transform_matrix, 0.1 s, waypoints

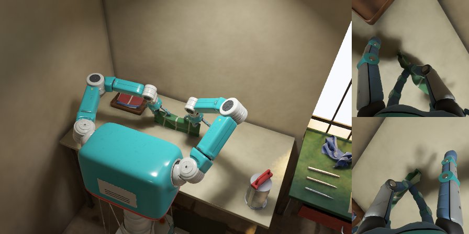R 506 -130 123, 38 -1 -93, -93 0 -38, 0, tips 0 -6 120, 83 0 119, 0 4 119, -75 0 122. L 504 119 122, 38 0 -93, 93 0 38, 0, tips 0 4 123, 75 0 122, 0 -8 123, -76 0 122. Base. Camera -716 -554 1460, 64 29 -71, 41 -91 0
right matrix: 0.000 -0.926 0.378 0.506 -1.000 -0.004 -0.008 -0.130 0.008 -0.378 -0.926 0.123; gripper: 0.000; thumb: 0.000 -0.006 0.120; index: 0.083 0.000 0.119; middle: 0.000 0.004 0.119; ring: -0.075 0.000 0.122
left matrix: 0.003 0.926 0.377 0.504 1.000 -0.002 -0.002 0.119 -0.001 0.377 -0.926 0.122; gripper: 0.000; thumb: 0.000 0.004 0.123; index: 0.075 0.000 0.122; middle: 0.000 -0.008 0.123; ring: -0.076 0.000 0.122
base: 0.000 0.000 0.000

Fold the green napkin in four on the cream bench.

right matrix: 0.000 -0.931 0.365 0.479 -1.000 -0.002 -0.005 -0.131 0.006 -0.365 -0.931 0.098; thumb: 0.000 0.009 0.110; index: 0.085 0.000 0.117; middle: 0.000 -0.017 0.102
left matrix: 0.004 0.933 0.359 0.477 1.000 -0.004 -0.002 0.118 -0.001 0.359 -0.933 0.097; thumb: 0.000 -0.017 0.106; middle: 0.000 0.023 0.098
